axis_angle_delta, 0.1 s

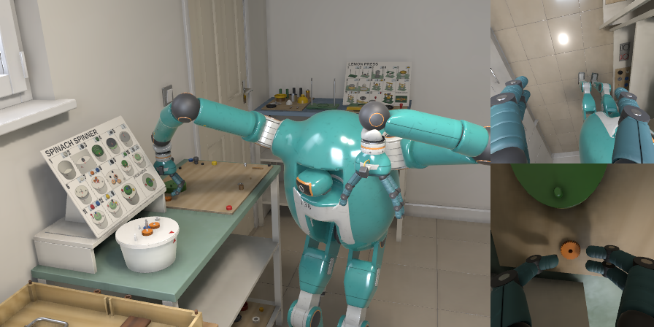R 204 -614 32, -1 -1 -100, -40 92 -1, 36, tips 0 -27 129, 12 26 131, -12 26 131. L 390 260 234, 0 0 -100, 0 -100 0, 126, tips 0 75 145, 12 -74 147, -12 -74 147. Base. Camera 1535 647 775, -78 -52 -33, -54 84 -5

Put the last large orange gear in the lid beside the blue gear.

right position: -0.2 -0.3 -1.6; thumb: 0.0 0.0 0.0; index: 0.0 0.0 0.0; middle: 0.0 0.0 0.0
left position: 0.0 0.0 0.0
base: 0.0 0.0 0.0
